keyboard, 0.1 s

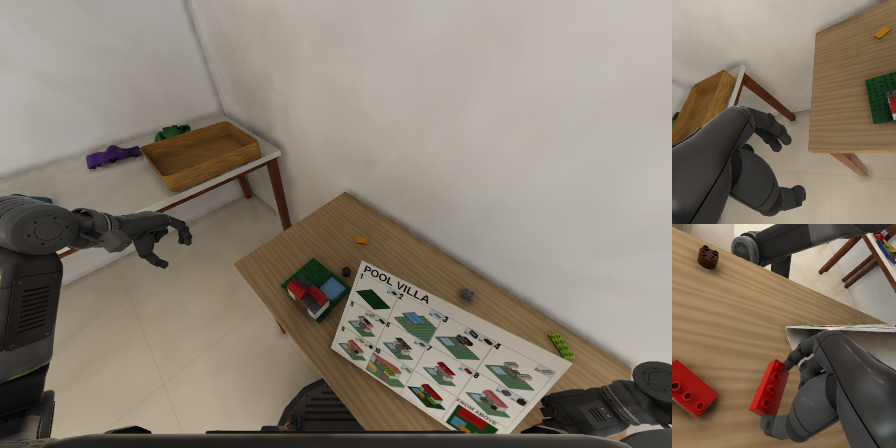R 480 669 9, 0 100 0, -97 0 -26, 39, tips 15 9 124, 15 82 125, 6 44 64, -10 41 57, -22 41 52. L -370 415 303, 0 100 1, -26 1 -97, 50, tips 15 -14 125, 24 -79 125, 6 -79 125, -10 -40 66, -22 -39 59. Base. Head 0 47. Camera 728, 0 73 68, 100 0 0

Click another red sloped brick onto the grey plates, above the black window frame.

R> a1 r16 s4 x15
